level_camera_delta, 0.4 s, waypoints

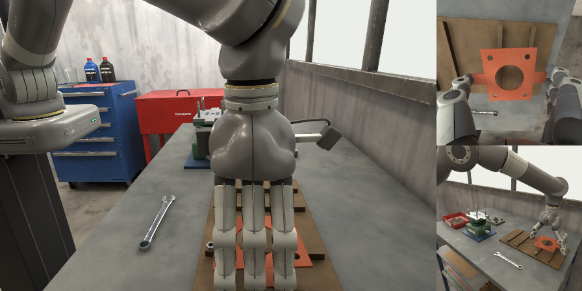R 35 235 281, 0 100 0, -9 0 -100, 148, tips 0 -86 177, 30 83 179, 0 86 178, -30 98 175. Camera 308, -2 35 94, 100 5 0

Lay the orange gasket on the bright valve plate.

R488460586500467500485t500508503i500495502m500492503r500499500
